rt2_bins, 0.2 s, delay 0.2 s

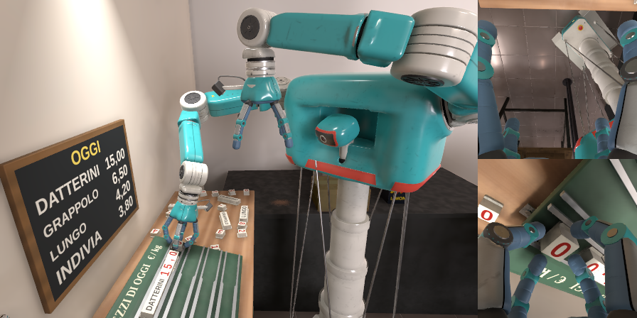R 509 -288 86, 32 -5 -94, 67 72 19, 36, tips 0 -24 123, 25 0 123, 0 25 124, -25 0 123. L 418 -26 431, 0 0 -100, 0 -100 0, 126, tips 0 73 123, 73 0 123, 0 -73 123, -73 0 123. Base. Camera 846 372 573, -64 -71 -31, -73 68 -4

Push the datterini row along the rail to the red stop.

0 137 138 130 137 118 130 175 128 128 128 128 128 128 128 128 128 128 128 128 128 128 128 128 128 128 0 128 128 128 128 128 128 128 128 128 128 128 128 128 128 128
